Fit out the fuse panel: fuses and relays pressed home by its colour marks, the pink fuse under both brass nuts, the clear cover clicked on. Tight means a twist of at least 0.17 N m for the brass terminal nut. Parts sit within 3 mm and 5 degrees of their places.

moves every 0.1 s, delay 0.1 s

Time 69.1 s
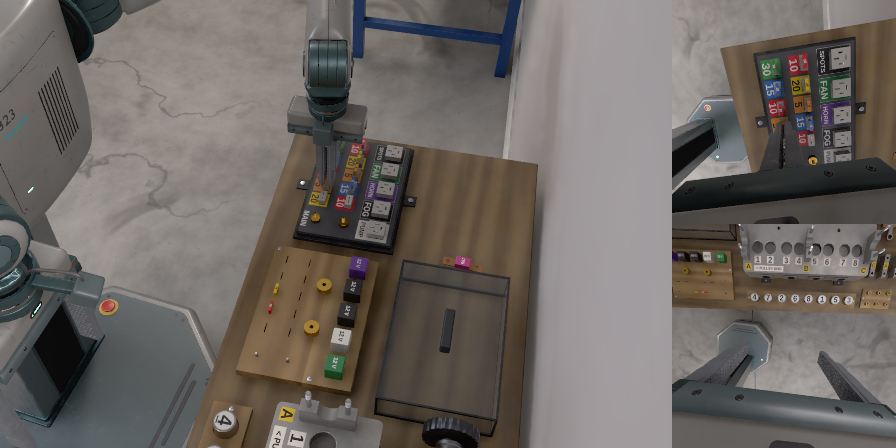C551 R425695353500600500468500405128e363658304 L497767496499600500598501478004e491681578

L500497501
hold
hold
L500498501
L500499501500500499513
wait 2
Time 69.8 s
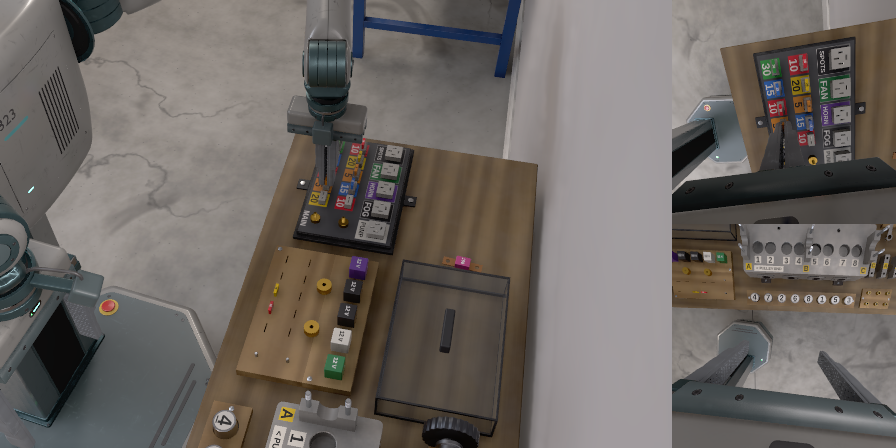C551 R425695353500600500468500405128e363658304 L497767496500600500598500478013e490681578

L499500501
L499499501
L499492500
L498484497
L493478483
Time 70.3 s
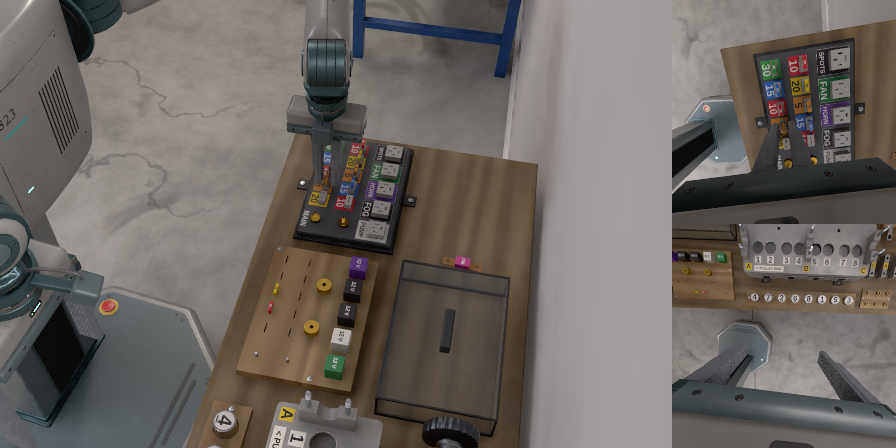C551 R425695353500600500468500405128e363658304 L497767496500600500598500478017e490680578

L487477467e517485468
L482482449e526486448
L478488438e529488435
L476494431
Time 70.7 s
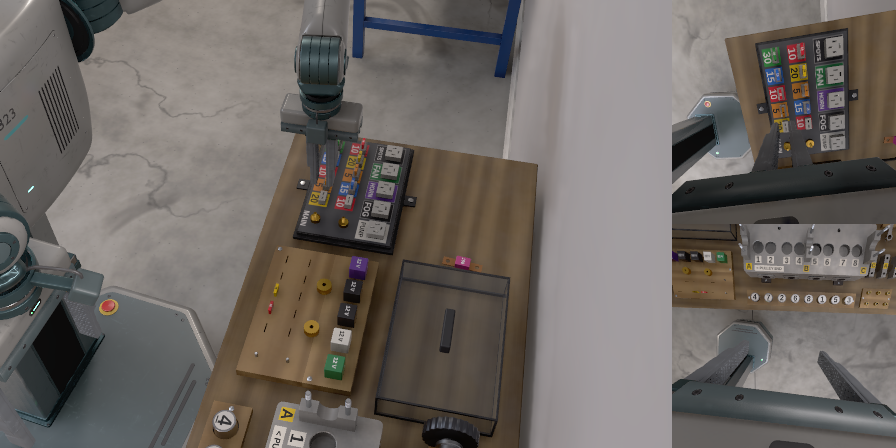C551 R425695354500600500468500405128e363658304 L495760488500600500598500479017e494676571

L474497429
L474498428
L474499429e517500420
L474500429e512501420
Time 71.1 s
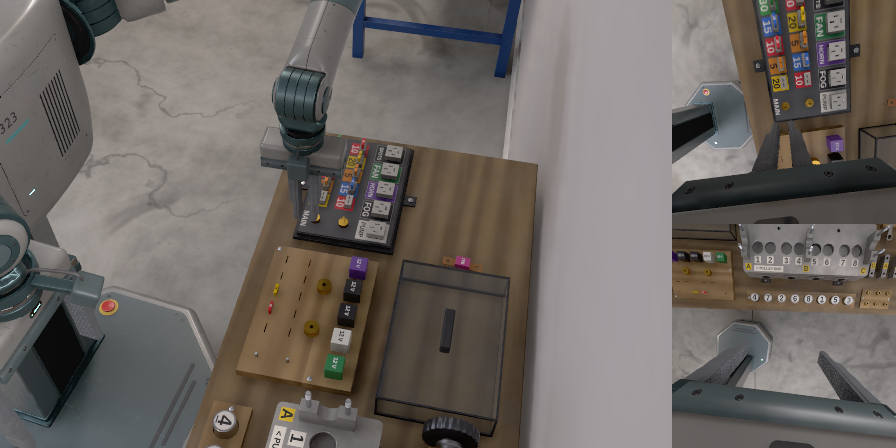C551 R425695353500600500468500405128e363659304 L487759465500600501598500478017e503675547

L474500429e507500421
L474503430
L476508435
L481517449
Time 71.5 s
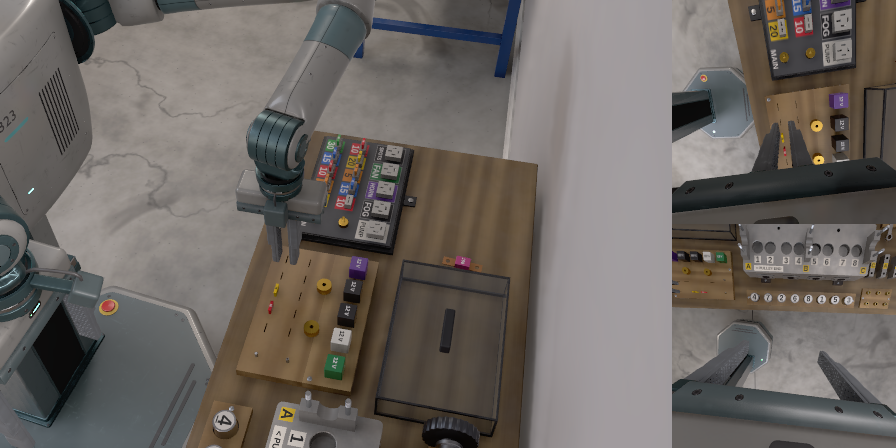C551 R425695353500600500468500405128e363659304 L480759443500600501598500478017e506675521

L487526465
L492528482
L496524492
L498516498
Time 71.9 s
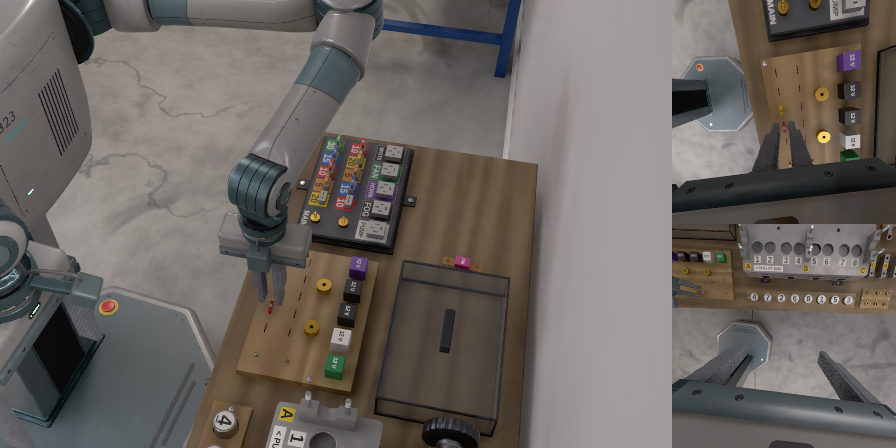C551 R425695353500600500468500405128e363658304 L475766429500600501598500479017e506680505

L499507500499500500500
hold
hold
hold
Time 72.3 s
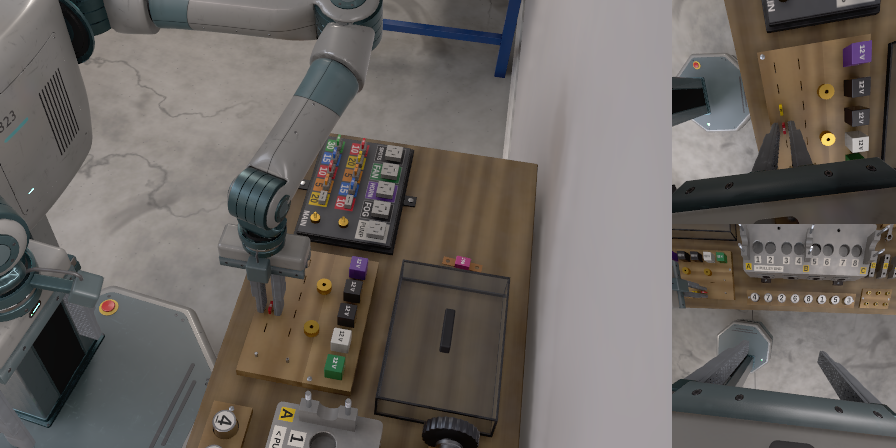C551 R425695353500600500468500405128e363658304 L474770428500600500598500478017e505683505

L500500501500500500483
hold
hold
hold
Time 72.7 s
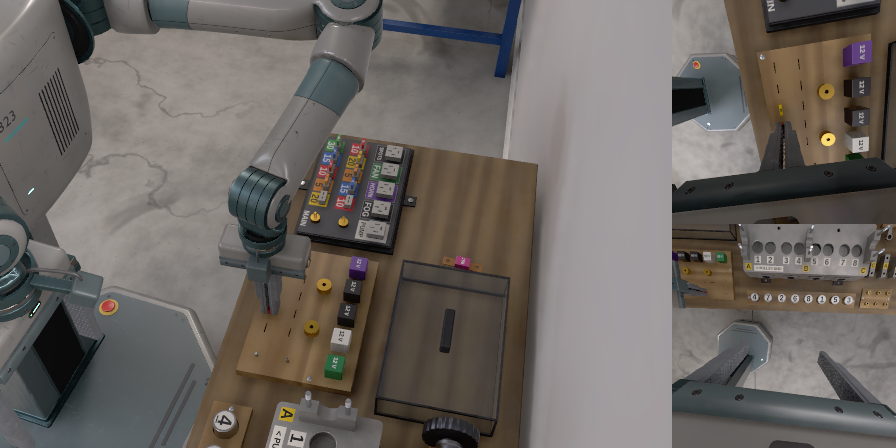C551 R425695353500600500468500405128e363658304 L475770428500600500598500478004e505683505

L499498502
L500493502
L500485503
L504474508
L508468516
L517471532e503479538
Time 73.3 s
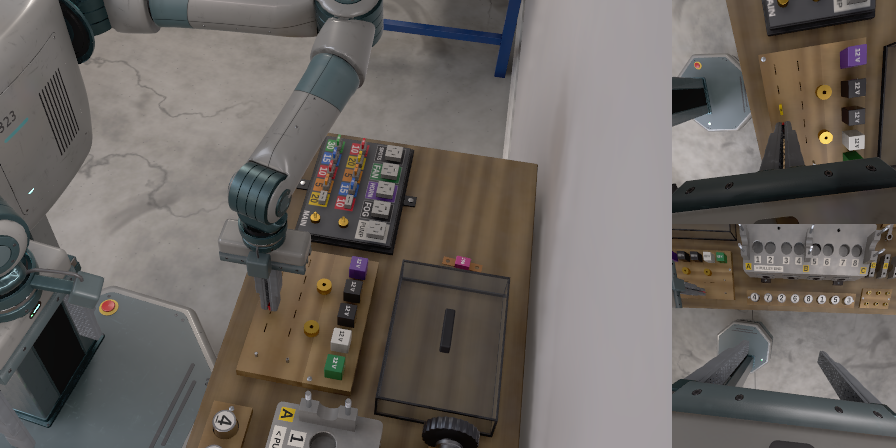C551 R425695353500600500468500405128e363658304 L475767429500600500598500479004e506681506

L525480546e503484553
L531489556
L533495560
L534498561
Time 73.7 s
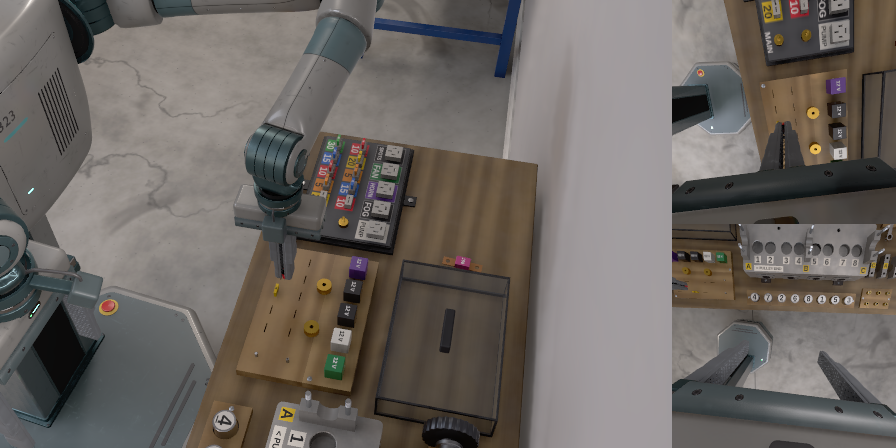C551 R425695353500600500468500405128e363658304 L482759440500600500598500479004e506675520

L534499562
L534499562e489500566
L534499562e486499564
L534501560e484500560
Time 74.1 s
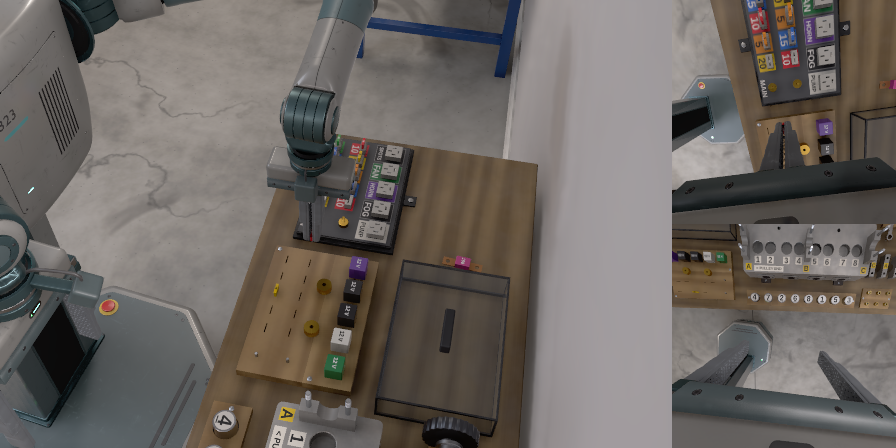C551 R425695353500600500468500405128e363658304 L493759459500600500598500478004e504676542

L532503557
L527506550
L522510541
L515512529
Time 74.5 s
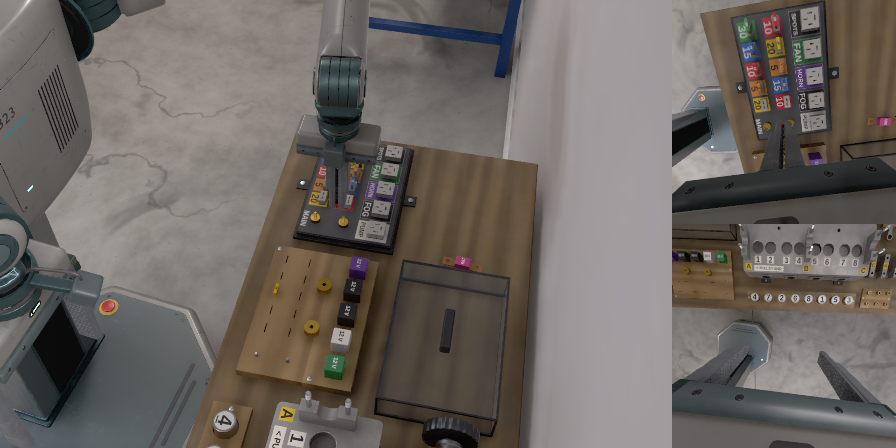C551 R425695353500600500468500405128e363658304 L503760477500600500598500478004e499676561

L509513518
L504510509
hold
hold
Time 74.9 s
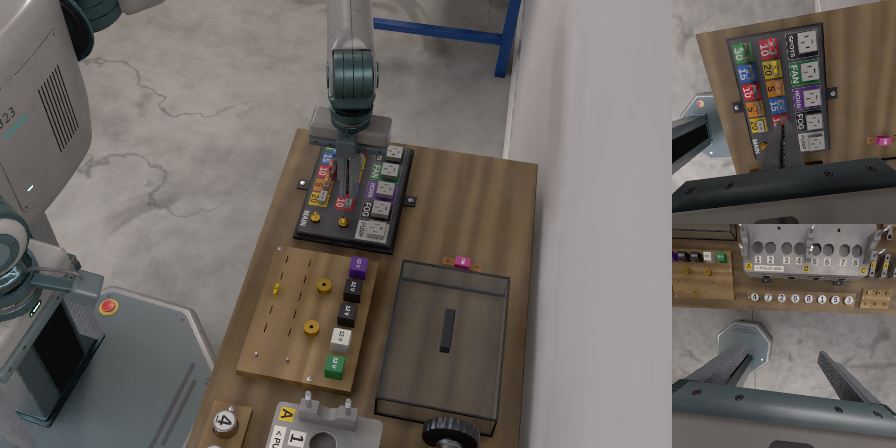C551 R425695353500600500468500405128e363658304 L507764484500600500598500478004e497679567

hold
hold
L499501501
L500504500
L500506500
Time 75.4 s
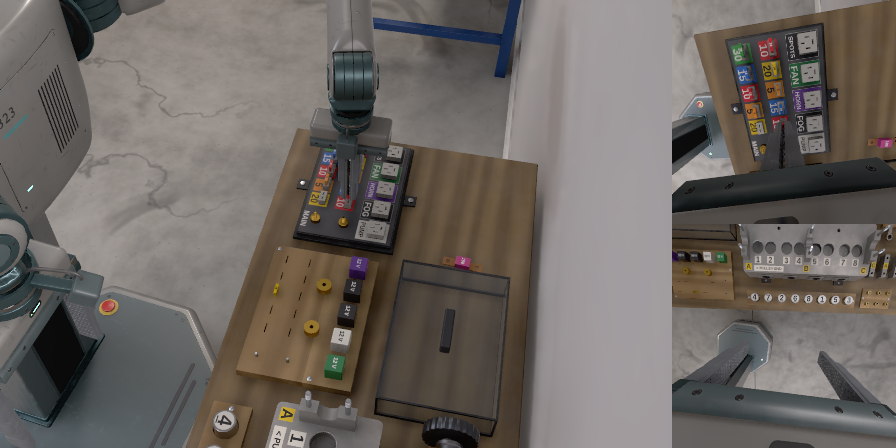C551 R425695353500600500468500405128e363658304 L507765485500600500598500478004e496679567

L500508500
L500509501
L500512501
L500515501
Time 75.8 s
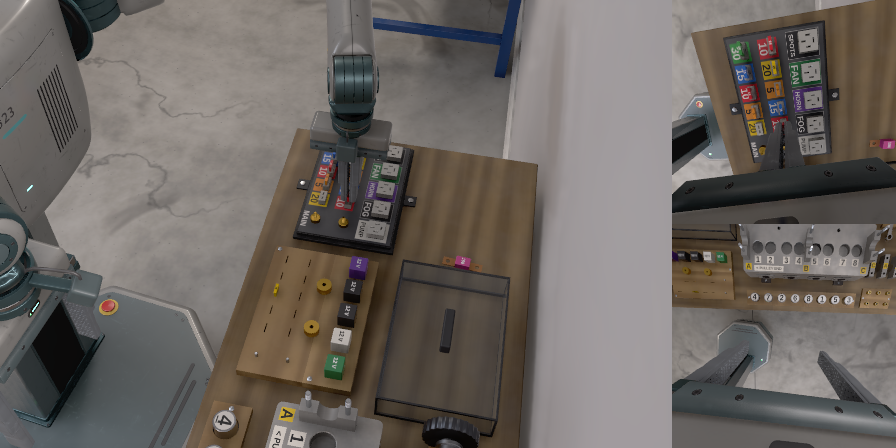C551 R424695353500600500468500405128e363658304 L507766485500600500598500478004e497680567

L500516501
L500511501
L500505502
L500501502
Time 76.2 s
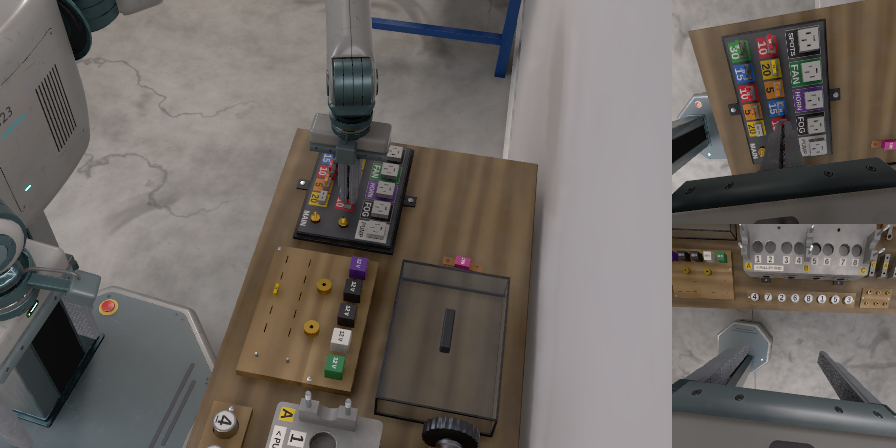C551 R424695353500600500468500405128e363658304 L507767484500600500598500478004e497681567

L500497502
hold
L500496501
hold
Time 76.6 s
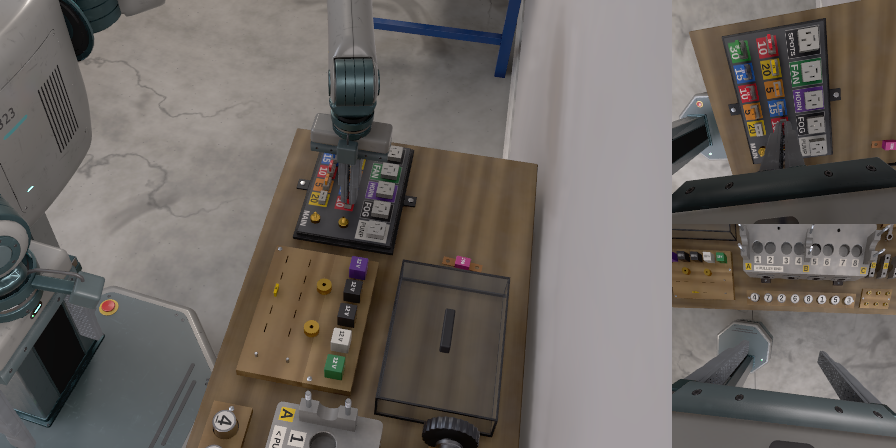C551 R425695353500600500468500405128e363658304 L507767484499600500598501478004e497681567

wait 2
L500498501
L500499501500500499513e500497500
Le500498500
hold
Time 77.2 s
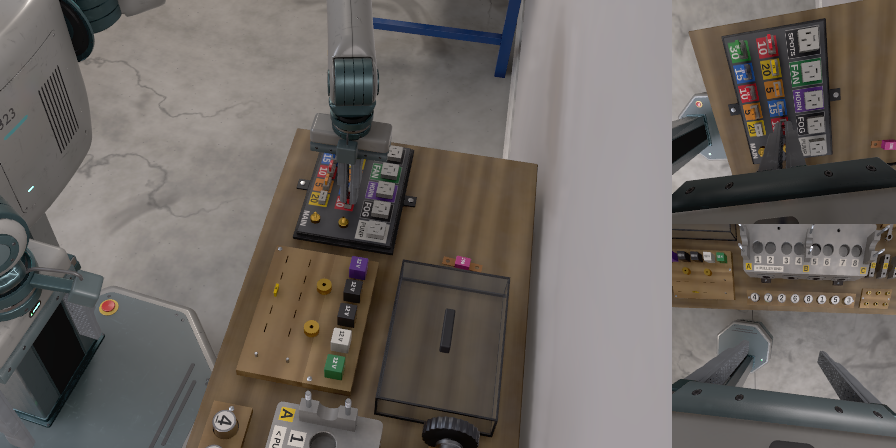C551 R425695353500600500468500405128e363658304 L507767485500600500598500478017e497681567

L499500501
L499499501
L499493501
L497485498
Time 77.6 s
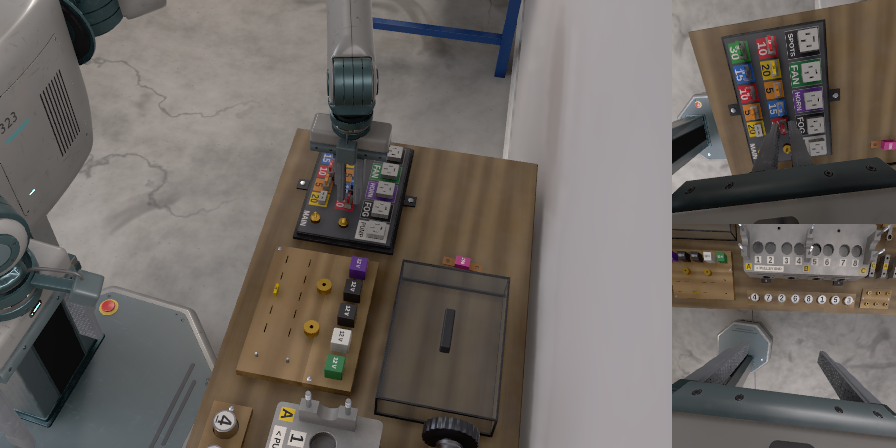C551 R425695353500600500468500405128e363659304 L507767485500600500598500478017e497680567

L490479486
L481477472
L471481456e516487460
L464488446e519489447
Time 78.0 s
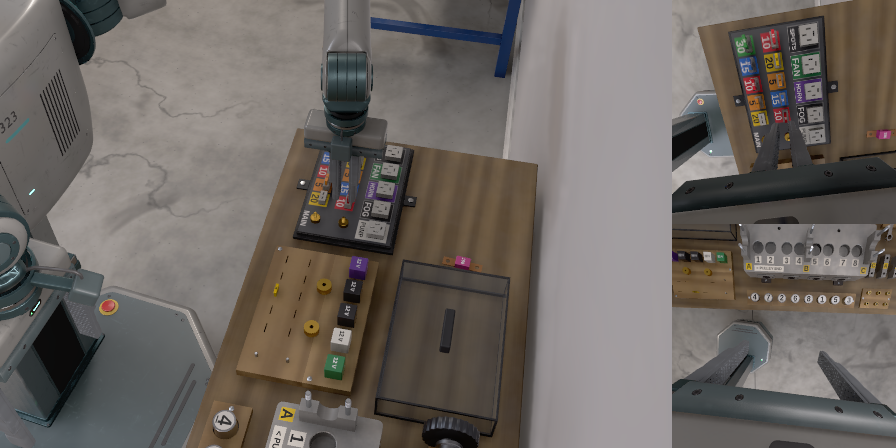C551 R425695353500600500468500405128e363659304 L504761480500600500598500479017e498678564

L460494441
L459498439
L458499438
L458500439
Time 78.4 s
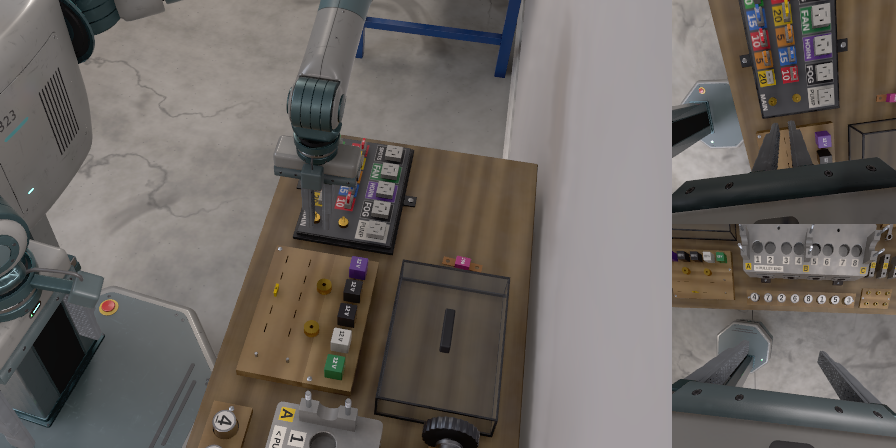C551 R425695353500600500468500405128e363659304 L492759461500600501598500478017e504675546

L459503440e507504428
L462508444e504506434
L471518457e501511446
L480526472
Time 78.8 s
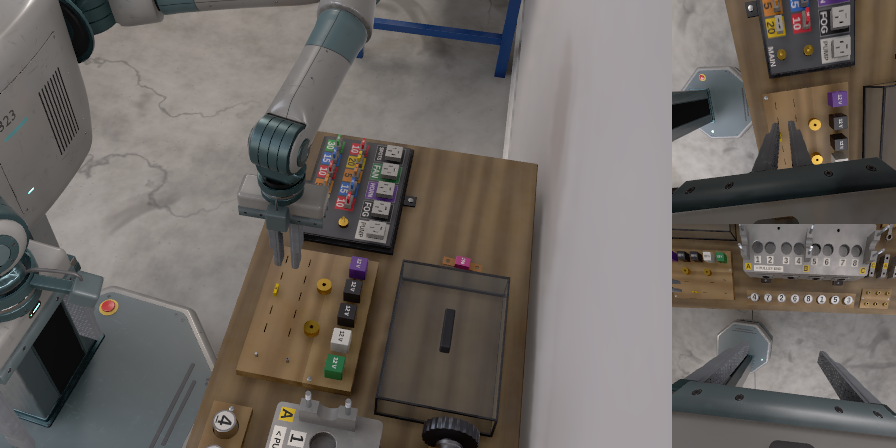C551 R425695353500600500468500405128e363658304 L480761442500600501598500478017e506676523

L489528486
L494524494
L498515499
hold
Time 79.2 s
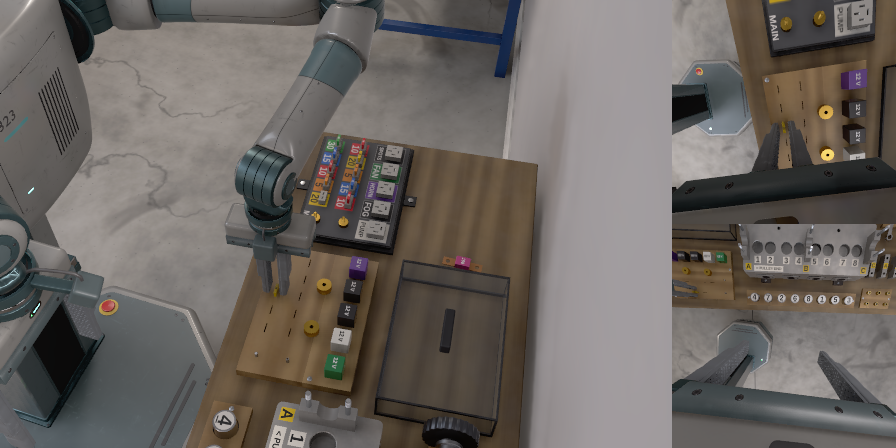C551 R425695353500600500468500405128e363658304 L476769437500600501598500479017e506681513

L499502501499500500500
hold
hold
hold
